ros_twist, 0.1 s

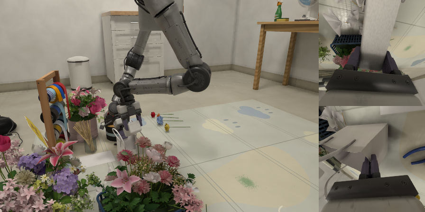R 225 -44 130, -36 44 -83, 38 -74 -56, 2. L 127 175 304, -20 10 -97, -88 -46 14, 54. Base. Camera -52 1120 735, 6 -94 -34, -100 -6 -1

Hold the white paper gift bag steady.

right_twist: {linear: {x: 0.000, y: -0.001, z: -0.001}, angular: {x: 0.09, y: 0.02, z: -0.04}}
right_gripper: {position: 0.000}
left_twist: {linear: {x: -0.009, y: -0.007, z: -0.107}, angular: {x: 0.13, y: 0.09, z: -0.04}}
left_gripper: {position: 0.052}
cmd_vel: {linear: {x: 0.000, y: 0.000}, angular: {z: 0.00}}
